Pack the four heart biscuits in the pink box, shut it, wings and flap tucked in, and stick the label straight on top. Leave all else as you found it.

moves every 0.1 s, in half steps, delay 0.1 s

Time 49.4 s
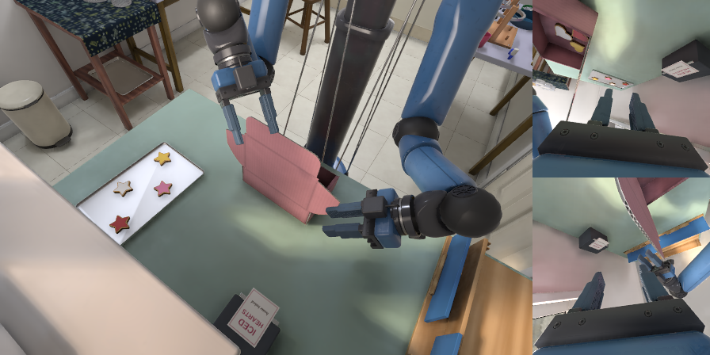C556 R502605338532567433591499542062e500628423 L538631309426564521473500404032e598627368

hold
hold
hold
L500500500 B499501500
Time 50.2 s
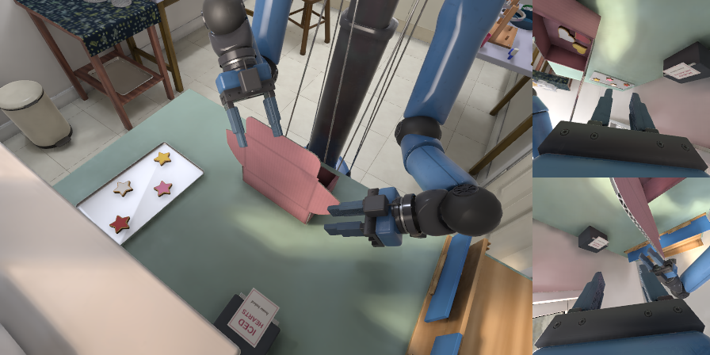C556 R505606339531567432591499541062e504628425 L540632311427565522472500404032e601627369

B467525488
B472521490
B482514493
B493505497
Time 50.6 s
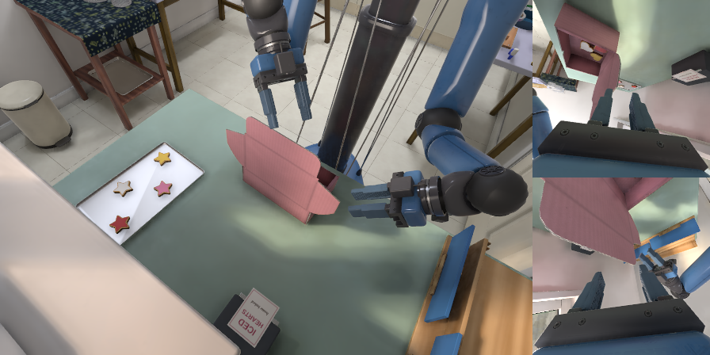C556 R520604350528567431592501538062e518628435 L554631321427564524469499405032e614627375

hold
hold
hold
hold
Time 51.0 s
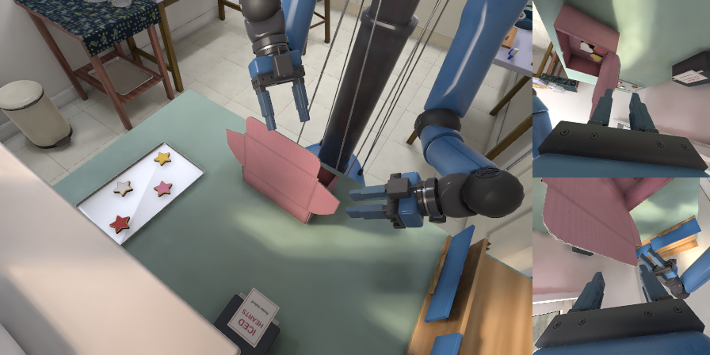C556 R517605349529567431593500538062e520628436 L551632320427564524468500405032e615627376

hold
hold
hold
hold
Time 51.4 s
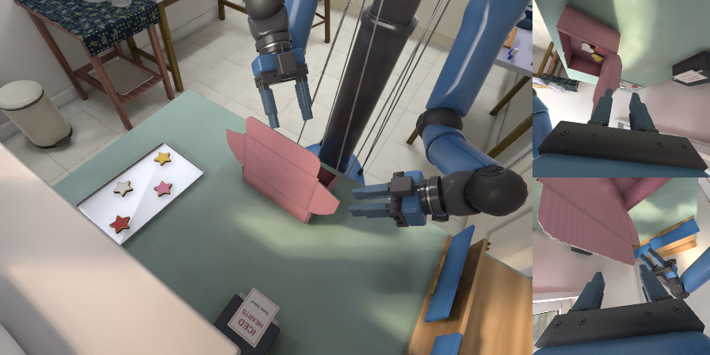C556 R519605350528567431592500538062e520628436 L553631321427564524468500405032e615627376

hold
R502506502 L492510509500502500500
R504514503 L485520515500506500500
R502532502 L475530521500514500500
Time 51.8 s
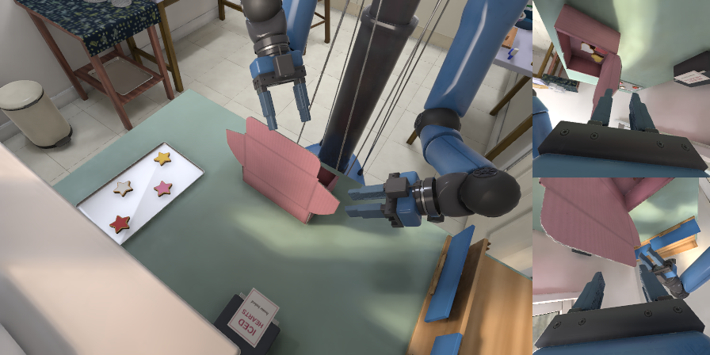C556 R518606350528567431592500538062e520629437 L551633322428564525467500406032e615627377

R500546500 L466536524500522500500
R500536500 L462534527498526500500
R500518502 L462530527498526498500
L461522529499520496500
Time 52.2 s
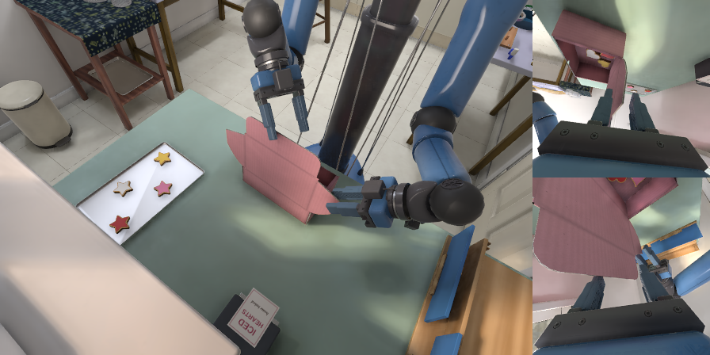C556 R518614350528567431592500538062e523631442 L544641327433565537452500412032e612626377

L461512531497516495500
L460510533495514495500
L463508529495510495500
L475506521497506495500
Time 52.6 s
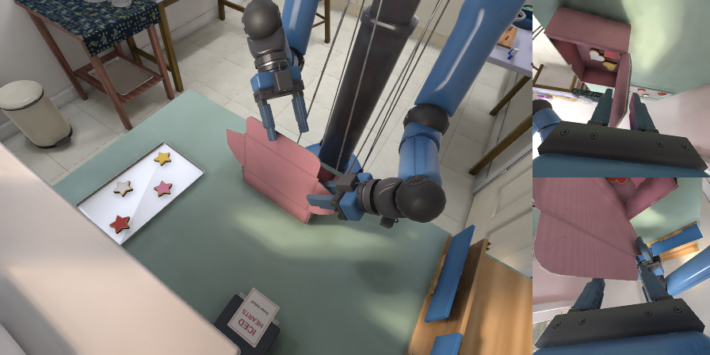C556 R518614350528567431592500538062e523631443 L535644334441568543441500419032e606625376

L485502511498504498500
hold
L500500500
L502500500500500500475
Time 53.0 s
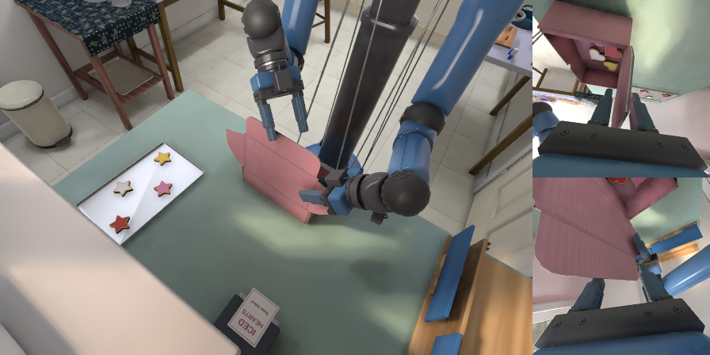C556 R518614350528567431592500538062e523631443 L532644336443570544439500421032e604625377

hold
hold
hold
hold
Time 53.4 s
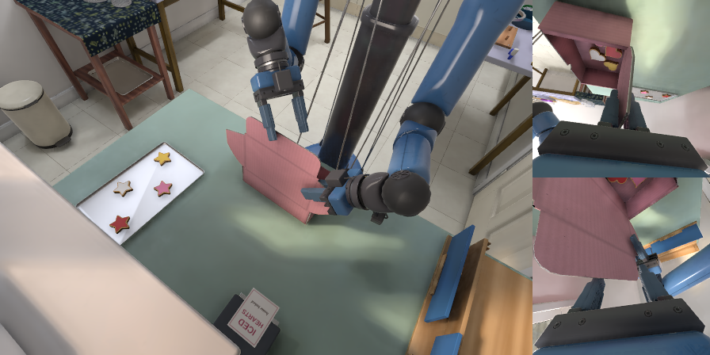C556 R518614350528567431592500538062e523631443 L532645336443570544439500421008e604625377

hold
hold
R505500505 L500500500500500500497
R511502515
R521506527
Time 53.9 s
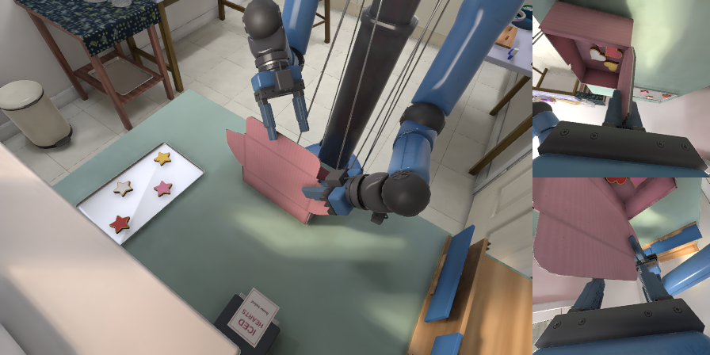C556 R519614351528567431592500538062e523631443 L532645336443570544439500421007e604625377

R529512537
R530524541
R529534539
R522546531
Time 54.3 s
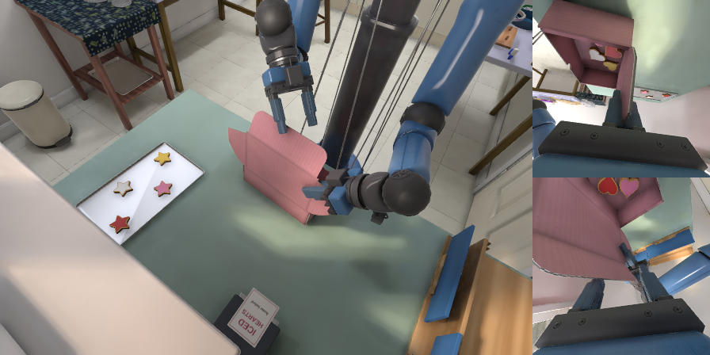C556 R525617358528566431592501538062e527634451 L532645336443570543439499421007e604625377

R516554522
R506560509
R500560500
R493554492
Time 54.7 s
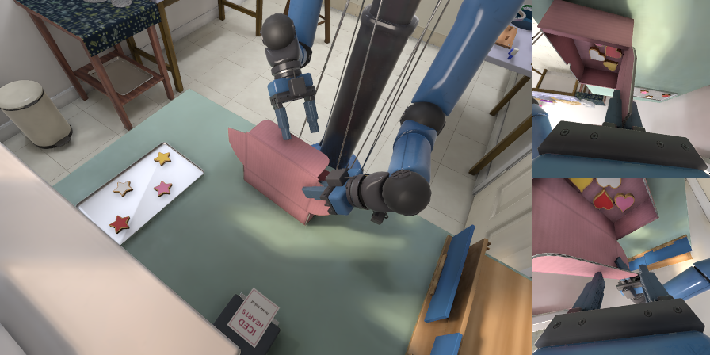C556 R528629362528566430592501538062e532637464 L532645336443570543439499421006e604625377

R490546488
R491530494
R491512504
R481492523
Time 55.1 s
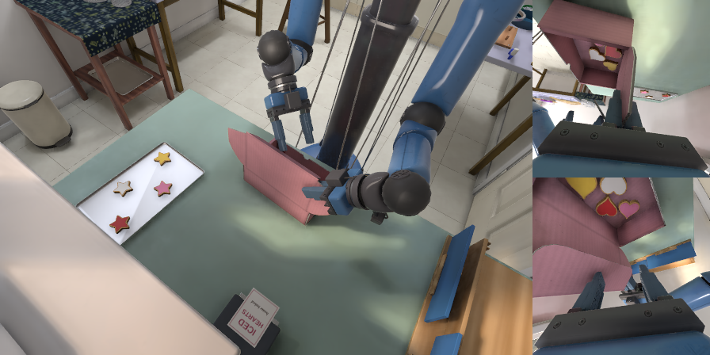C556 R526635361528566431592501538062e533637466 L532645336443570543439499421006e604625377

R469476539502500498470
R462466547
R453462549
R444460545
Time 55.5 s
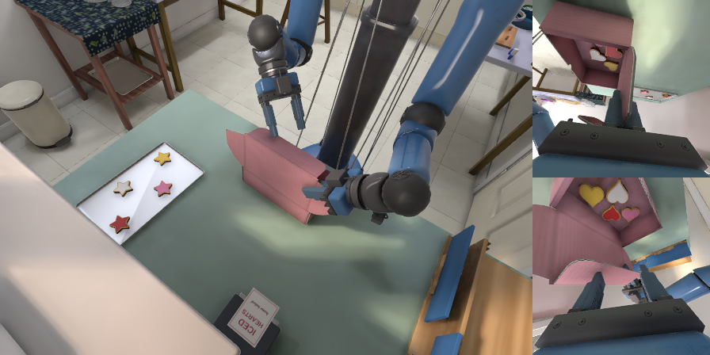C556 R519629369529566431592500539055e532637467 L532645336443570544439500421006e604625377

R438462540 L498500500500500500523
R434472531500498500500
R434486521500496500500
R434504511500492500500
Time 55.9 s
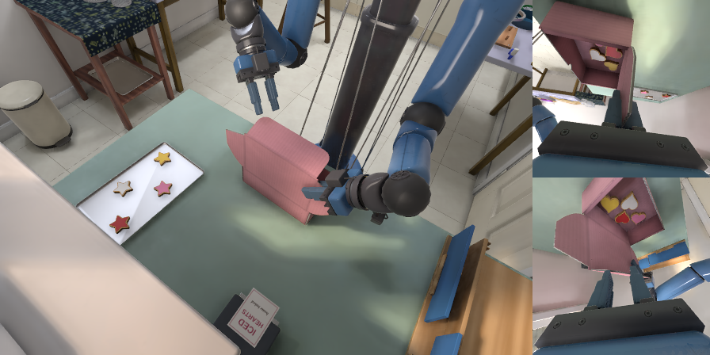C556 R506622377530566431592500539032e528636464 L532645336443570544439500421015e604625377

R436520501498488500500
R437526497498488500500
R438528495498488500500
R440534494498488500500 L502498500
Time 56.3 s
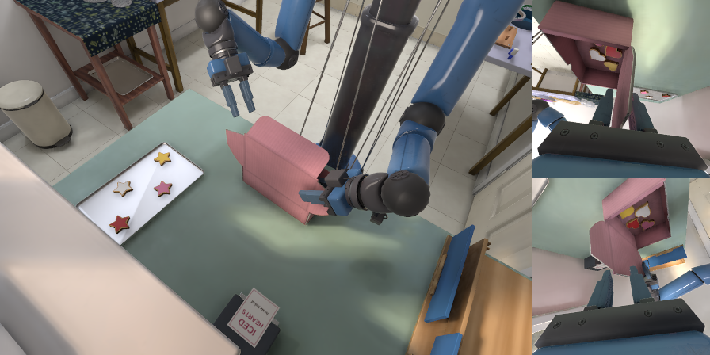C556 R492626378536565433588500547032e521635459 L532645336443570544439500421029e604625377

R446536495498488500500
R458532495498490500500
R472526496500494500500
R488514498
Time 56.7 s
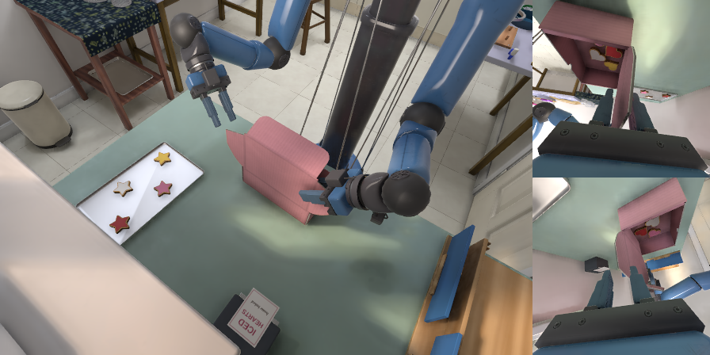C556 R481634376542564436584500555032e514633456 L532644336443570544439500421029e604625377

hold
hold
hold
hold
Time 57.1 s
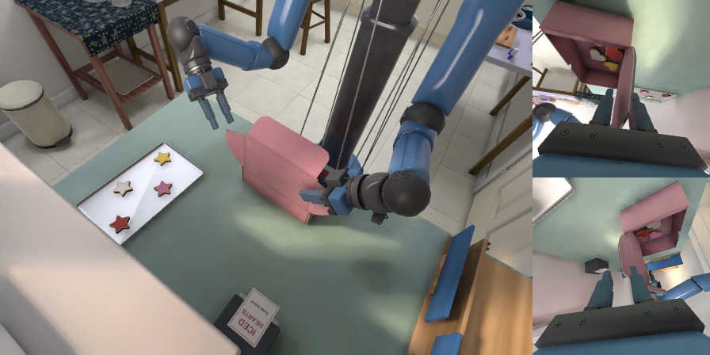C556 R480635376542564436584500555032e513633456 L532644336443570544439500421029e604625377

R505508495500494500500 L508498493502496502500
R513516488500486500500 L520498484504492503500
R523526480500480500500 L534496472503490505500
R530532476500476500500 L541494468505486507500
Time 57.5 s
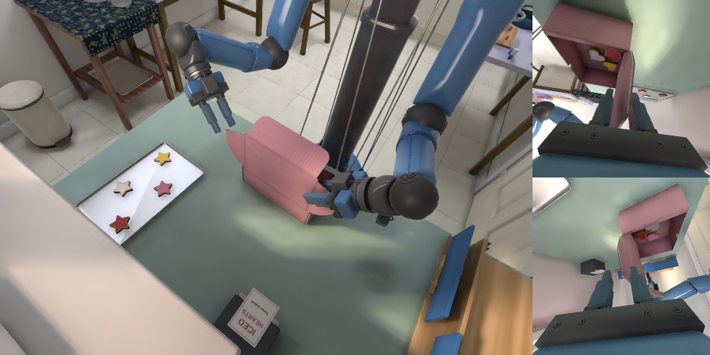C556 R482637374547564439579500561032e512632455 L535644333440568542442500418029e606625377

R527528479500480500500 L537496471505488507500
R517520485500486500475 L525498479503492505477
R508510491500492500500 L512498490
R503504496 L502500500500498500500
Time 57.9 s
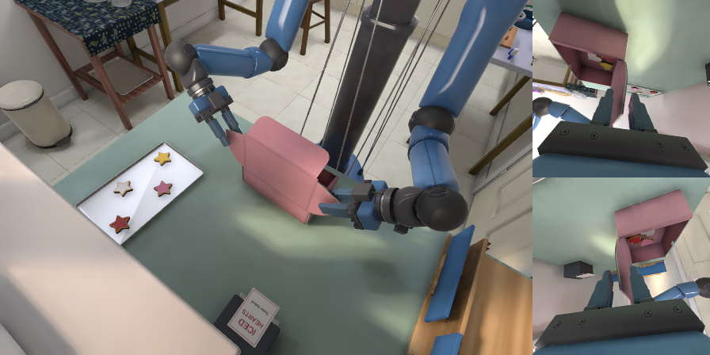C556 R487643370555564446570499571032e511632452 L542643328434564539449500414028e610626376

hold
hold
hold
hold
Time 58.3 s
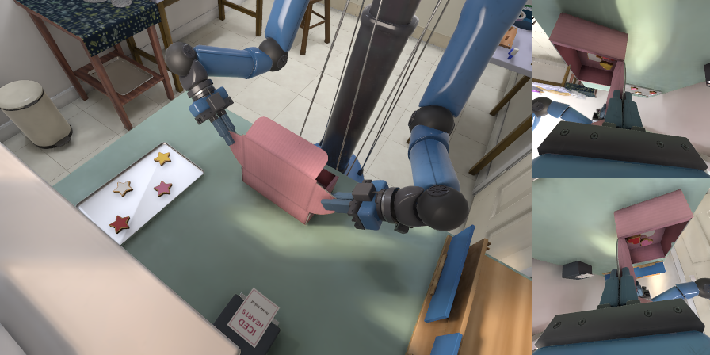C556 R487643370555564447570500571007e511631451 L542643328434564539449500414007e610626376

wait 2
R503500505498508502500 L501500504498492500500
R509500508498516502500 L504500509498484502500
R514500513498526502500 L509500516497474504500
R516500513495534503500 L508500520497466504500
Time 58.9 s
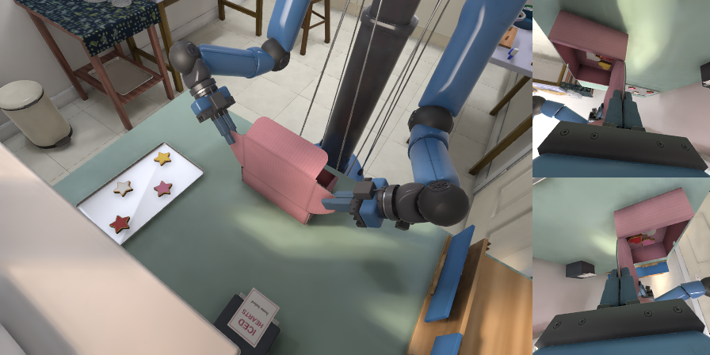C556 R487643370551564443574501567007e514633454 L542643328431564535454499411007e612628379

R516500513495536503500 L508502520497464504500
R516500510496536501500 L505502517497464504500
R515502505496538501500 L503502515499462504500
R513502505496538501500 L501502516499462504500
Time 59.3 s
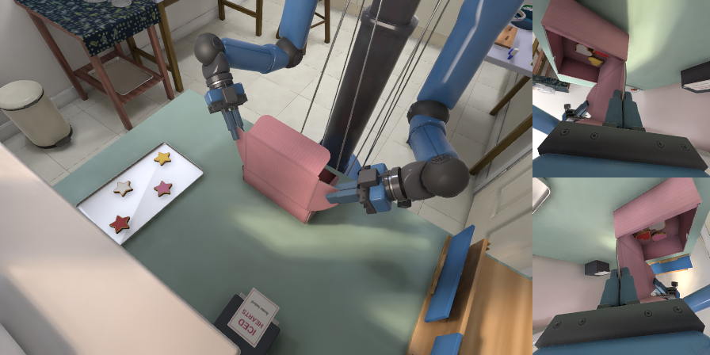C556 R490643374533563430589504545007e526636464 L544643332423563513479496402007e618634394

R513502505494538499500 L501502516499464506500
R516502503494536501500 L501502516499464506500
R516504503494536501500 L499504514497464505500
R514504503494536501500 L499504514497464505500
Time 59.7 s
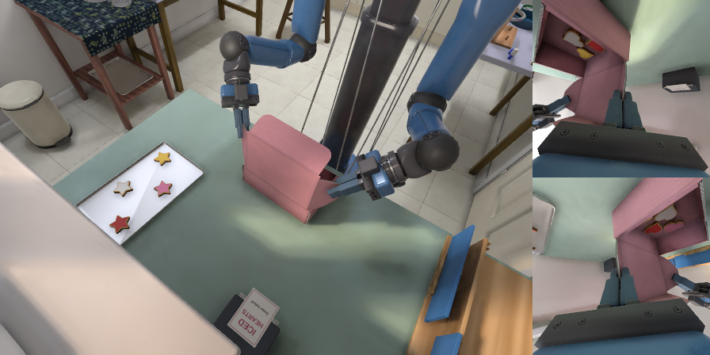C556 R493644375511560421598506518007e538637475 L545644335421560491508495400007e623637408

R514506501494536501500 L497504516499464506500
R514506501494536501500 L497506516499464506500
R514506501494536501500 L497506514496464507500
R514508501492536500500 L497506514496464507500
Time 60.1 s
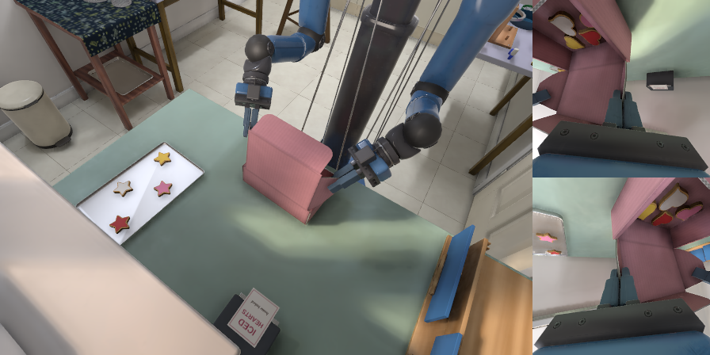C556 R496644376488556418599506490007e545635488 L545644338424556468535494407007e630637421

R515508499492536500500 L495508513498464508500
R515508499492536500500 L495508513498464510500
R513510499490536500500 L495508513498464510500
R513510499488534499500 L495510513498466512500
